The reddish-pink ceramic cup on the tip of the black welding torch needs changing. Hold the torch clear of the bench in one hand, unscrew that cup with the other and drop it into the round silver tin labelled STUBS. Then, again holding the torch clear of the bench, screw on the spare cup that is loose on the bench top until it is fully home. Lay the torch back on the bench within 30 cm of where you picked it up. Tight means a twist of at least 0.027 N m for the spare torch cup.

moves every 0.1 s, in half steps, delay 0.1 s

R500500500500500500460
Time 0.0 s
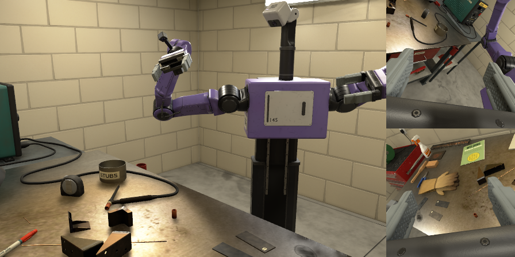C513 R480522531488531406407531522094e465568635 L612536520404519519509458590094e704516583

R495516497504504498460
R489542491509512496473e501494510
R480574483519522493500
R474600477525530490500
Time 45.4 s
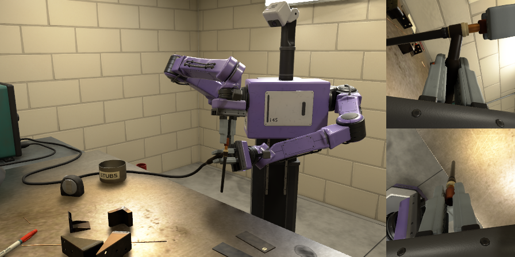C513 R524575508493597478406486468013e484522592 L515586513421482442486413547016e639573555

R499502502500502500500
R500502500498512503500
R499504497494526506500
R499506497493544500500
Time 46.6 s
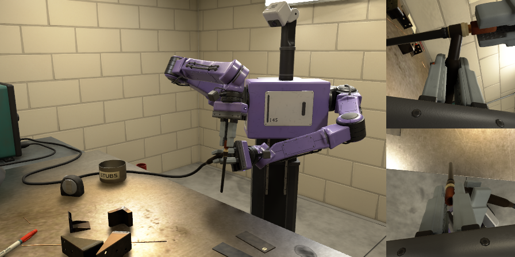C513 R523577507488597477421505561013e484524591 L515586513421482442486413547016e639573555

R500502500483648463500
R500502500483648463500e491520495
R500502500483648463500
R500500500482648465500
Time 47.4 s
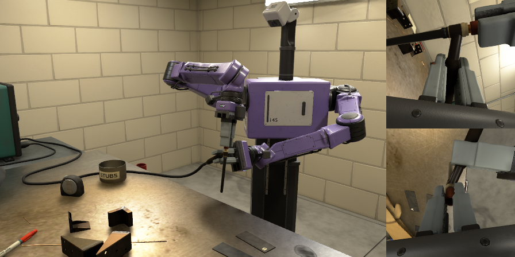C513 R523577507488597477564525572013e483528589 L515586513421482442485413547016e639573555

hold
hold
hold
hold
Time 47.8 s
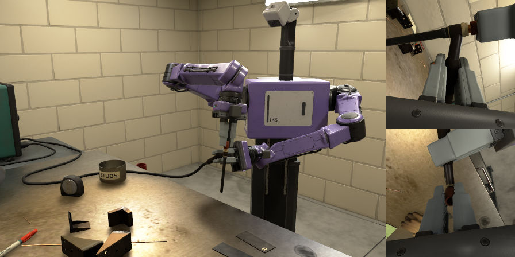C513 R523577507489597477592519535013e482529589 L515586513421482442485413547016e639573555

hold
R500500500500500500511
hold
hold
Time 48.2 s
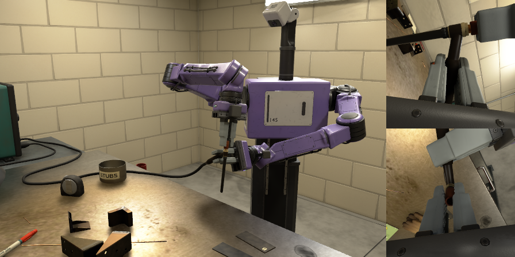C513 R523577507489597477592518534016e482529589 L515586513421482442485413547016e639573555

hold
R500500500501494503500
R500500500505458510500
R500500500509418520500
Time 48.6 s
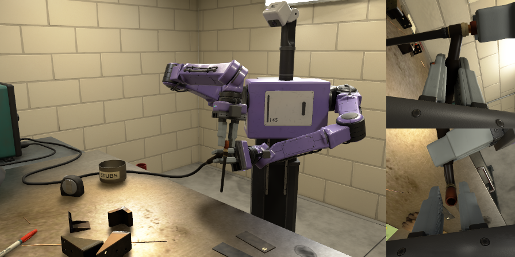C513 R523577507489597477592519536024e482529589 L515586513421482442486413547016e639573555

R500500500514382527500
R500500500516366531500
R502500501517360534500
R502500501517358534500
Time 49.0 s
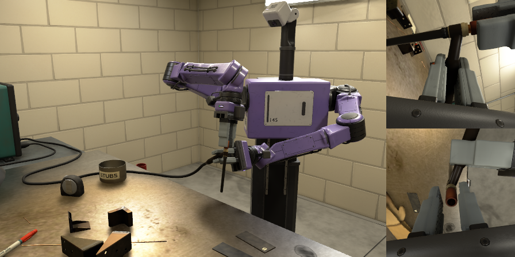C513 R523577507489597477554525581024e483528590 L515586513421482442486413547016e639573555

R500498500517356534500
R500500500517356534500
R500498500517356534500
R500500500517356534500
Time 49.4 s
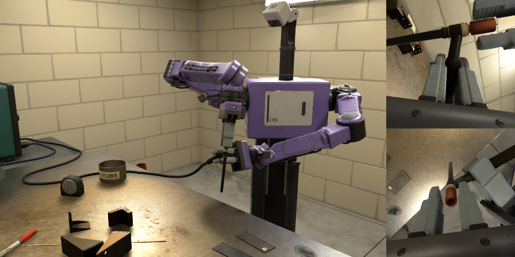C513 R523577507489597477479520596024e483526590 L515586513421482442486413547016e639573555

R502500501517356534500
R500500500517356534500
R500500500517356534500
R500498500517356534500
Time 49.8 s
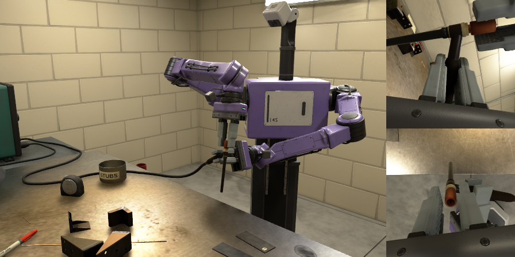C513 R523577507489597477416503555024e484524591 L515586513421482442486413547016e639573555

R500498500517356534500
R500498500517356534500
R502500501517356534500
R502500501517356534500
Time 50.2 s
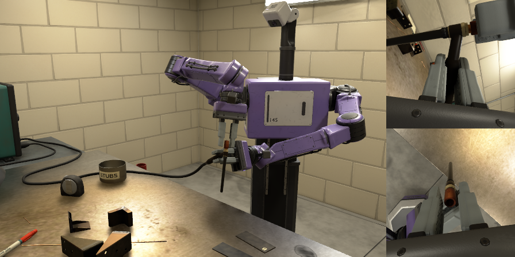C513 R523577507489597477403484481024e485523591 L515586513421482442486413547016e639573555

R500500500517356534500
R499500502517358534500
R499500502517358534500
R500498500517356534500
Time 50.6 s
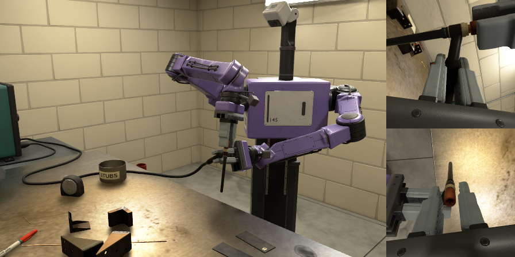C513 R523577507489597477447475419024e486521591 L515586513421482442486413547016e639573555

R500498500517356534500
R500500500517356534500
R502500501517356534500
R502500501517356534500
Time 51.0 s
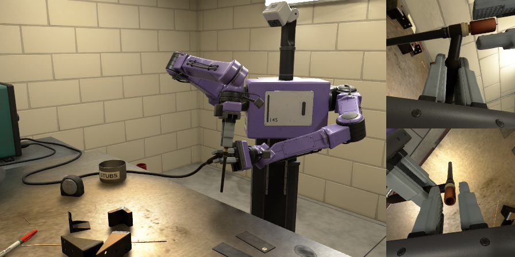C513 R523577507489597477522480405024e486520592 L515586513421482442486413547016e639573555

R500500500517356534500
R500500500517356534500
R500500500517356534500
R500500500517364534500
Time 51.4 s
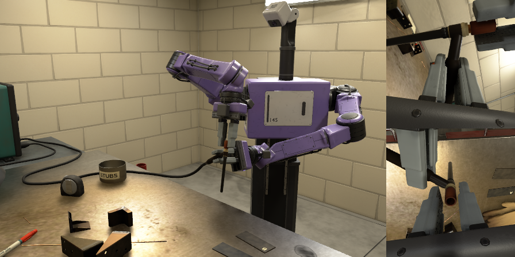C513 R523577507489597477584496446024e487519592 L515586513421482442486413547016e639573555

R500500500513400525500
R500498500508440514500
hold
hold
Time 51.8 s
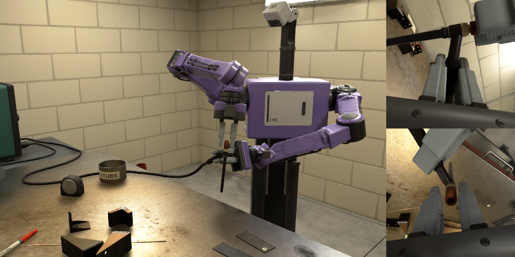C513 R523577507489597477599510495024e487518592 L515586513421482442486413547016e639573555

hold
hold
R500500500500500500476
hold
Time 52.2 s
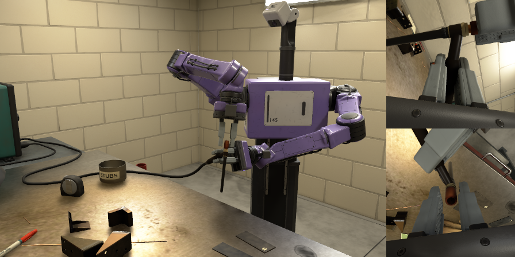C513 R523577507489597477599510498024e487518592 L515586513421482442486413547016e639573555

hold
hold
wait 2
R502500501495544490500
R502500501489586479500
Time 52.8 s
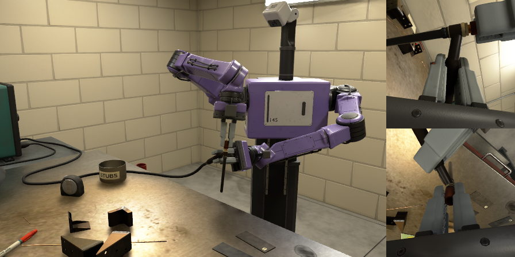C513 R523577507489597477599510497013e487518592 L515586513421482442485413547016e639573555

R502500501485622472500
R499500502484636469500
R499500502483642466500
R500500500483644466500
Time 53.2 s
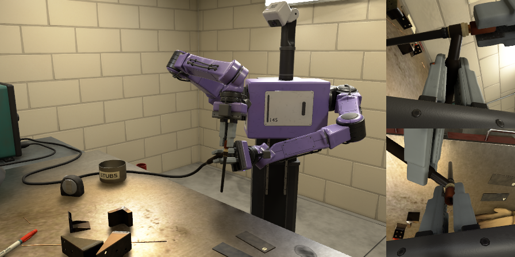C513 R523577507489597477581495441013e487518592 L515586513421482442486413547016e639573555

R500500500484646464500
R500500500483646466500
R500500500482646465500
R500500500483646466500
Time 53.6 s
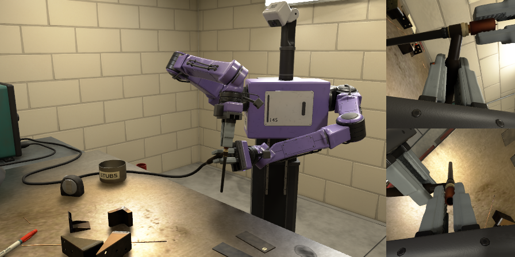C513 R523577507489597477515479403013e486519592 L515586513421482442486413547016e639573555

R500500500482646465500
R500500500483646466500
R502500501482644465500
R500500500483644466500e491516495
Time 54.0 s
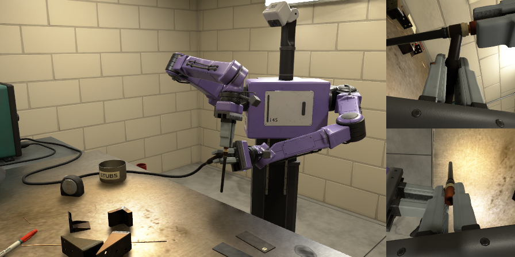C513 R523577507489597477440475424013e486521592 L515586513421482442485413547016e639573555

R500500500482644465500
R500500500482646465500
R500500500482646465500
R501500498483646466500
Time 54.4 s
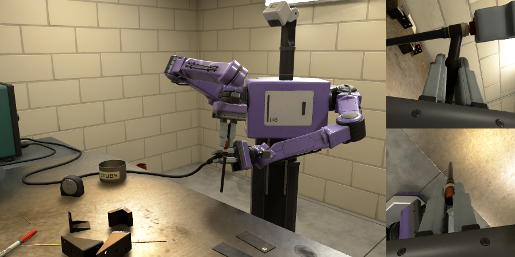C513 R523577507489597477401486490013e484523591 L515586513421482442485413547016e639573555

R501500498483646466500
R501500498483646466500
R500500500482646465500
R500500500482646465500
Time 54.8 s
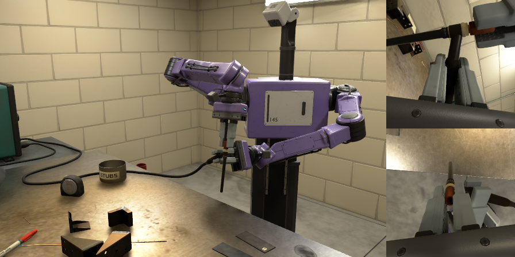C513 R523577507489597477422505562013e484524590 L515586513421482442485413547016e639573555

R500500500482646465500
R500500500482644465500
R500500500483644466500
R500500500483644466500
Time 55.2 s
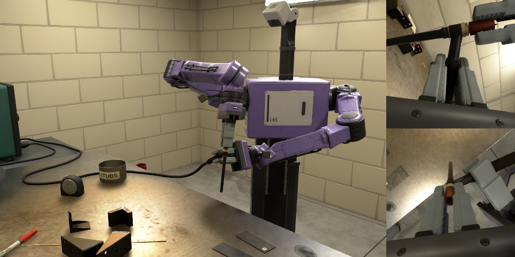C513 R523577507489597477489522597013e483526590 L515586513421482442485413547016e639573555

R500500500483646466500
R500500500482646465500
R500500500482646465500
R500500500483638466500
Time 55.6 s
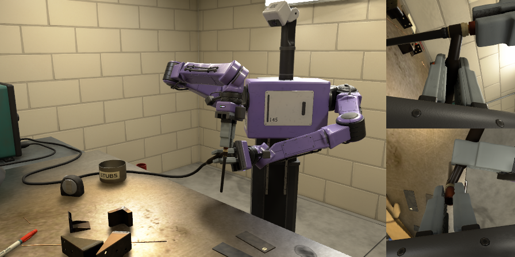C513 R523577507489597477563525574013e483528589 L515586513421482442485413547016e639573555

R500502500488602474500
R500500500493562484500
hold
R500500500
